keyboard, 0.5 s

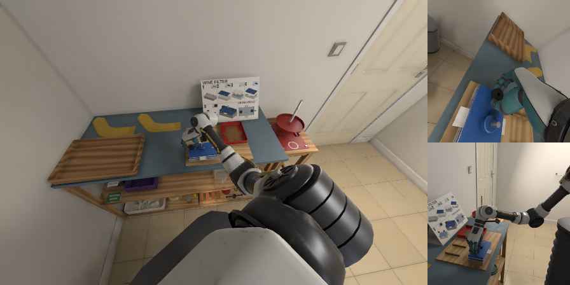R -129 641 504, 0 100 0, -100 0 2, 24, tips 15 27 124, 24 65 125, 6 67 125, -10 43 56, -22 41 51. Base. Head -41 50. Camera 1539, 0 77 64, 100 0 0

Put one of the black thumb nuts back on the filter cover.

> a1 f2 e16 x15
